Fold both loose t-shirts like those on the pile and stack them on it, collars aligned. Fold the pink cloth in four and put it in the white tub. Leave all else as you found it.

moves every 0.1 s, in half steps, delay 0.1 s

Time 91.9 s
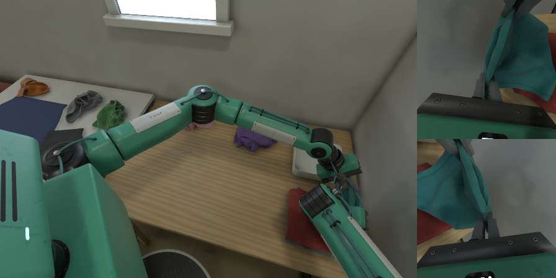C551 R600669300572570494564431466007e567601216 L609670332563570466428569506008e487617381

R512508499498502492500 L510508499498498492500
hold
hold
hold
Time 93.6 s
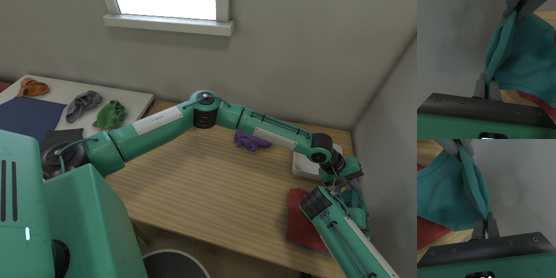C551 R603671300575566493560427467007e567603217 L613672331567566466431573504008e488620379

R523496492 L520496491e523510469
R519498493501500498500 L517496494e520508472
R513498495 L511498493e515512478
R507496496 L508496498500500498500e510508483
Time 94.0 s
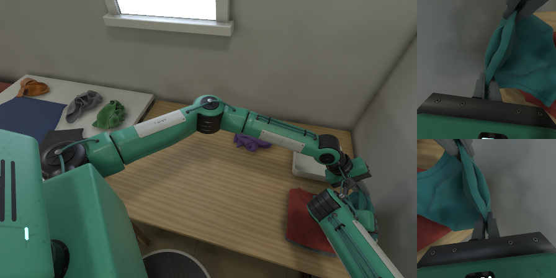C551 R608671299576565493560427466007e567603216 L618671330567565466431573504008e491621374

R503496497 L503498497
R502496500
R498500500 L494498500
R492502502 L490500502
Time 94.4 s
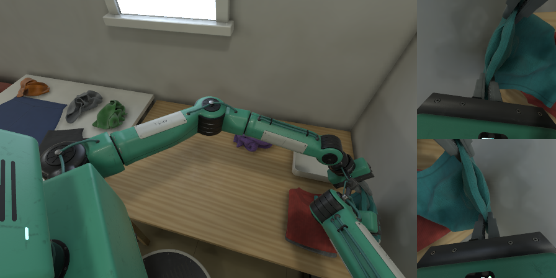C551 R610671298576565493560427466007e567603215 L619671329568565466432573504008e493621373

R484504504 L484504504
R479506505 L481508505
R477510506 L477510506
R475512506 L473510509
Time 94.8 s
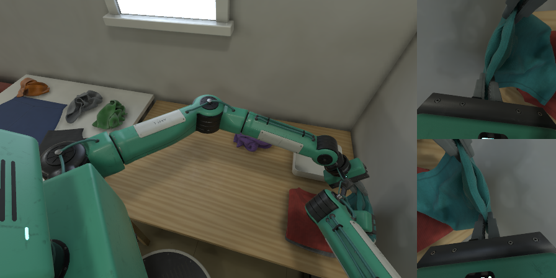C551 R607673299576565493560427466007e567604216 L616673330568565466432573504008e491621375

R473512507 L471510507
R471510507 L470510505
R471508507 L469510508
R469508508e498502517 L467508508
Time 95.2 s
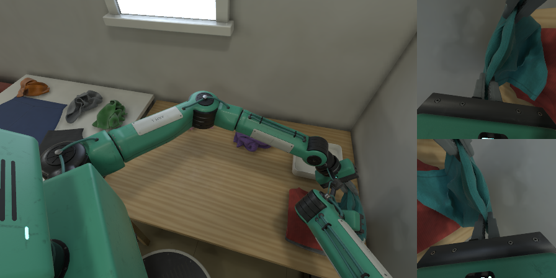C551 R601676301576565493560427466007e567606218 L610676332568565466432573504008e487621380

R465508509 L465508509
R463508509 L463508509e483498521
R461510510 L461510510e477496524
R461512508 L459510510e477500524
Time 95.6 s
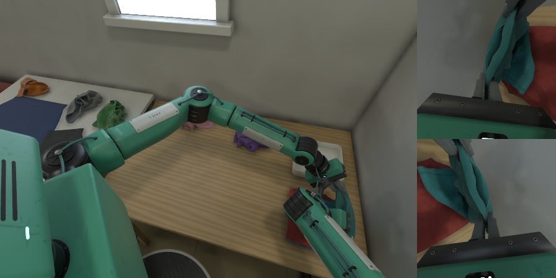C551 R594678303576565493560427466007e567606222 L603678334568565466432573504008e483621386

R461514508 L459514508e479506522
R463512509 L463510509e480502519
R465518509 L465518509
R469518508500500498500 L469518508
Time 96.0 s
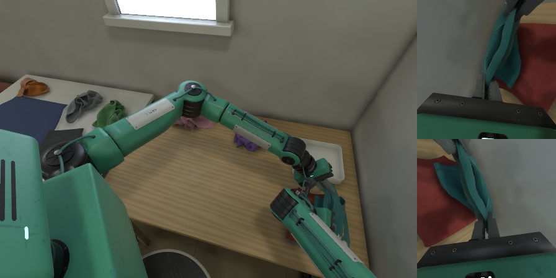C551 R586681305576565493560427466007e566608226 L595682336568565466432573504008e477620392

R469520508 L469520508500500498500
R468524506499502496500 L468524506
R470524505 L468526506499500496500
R473524507 L470526505
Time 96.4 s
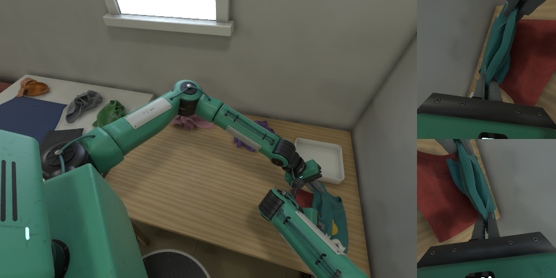C551 R580687307577564492558426466007e566613231 L589687338569564465433574504008e473621395

R475526506500500498500 L475526506500498498500
R476524504 L476524504500498498500
R478522503500500498500 L478522503
R480522503499502496500 L480520503499500496500
